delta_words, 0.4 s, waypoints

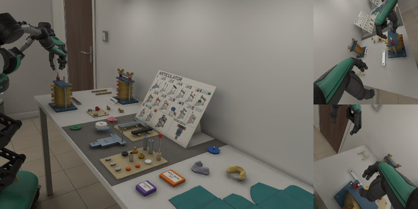R -578 282 1473, -2 100 0, 56 1 83, 32, tips 15 23 124, 24 70 125, 6 70 125, -10 40 66, -21 39 60. L -658 250 1697, 0 100 -1, -95 0 32, 64, tips 15 -7 124, 24 -86 125, 6 -86 126, -10 -41 66, -21 -39 60. Base. Camera 513, 2 31 95, 100 -6 0

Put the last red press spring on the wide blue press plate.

R right 108 down 27 near 41 tipnear 1 cw 26 open 3t500500500i500502500m500502500r500500500l500500500 L right 0 close 1t500501500i500499500m500500500r500500499l499500500 B500500500
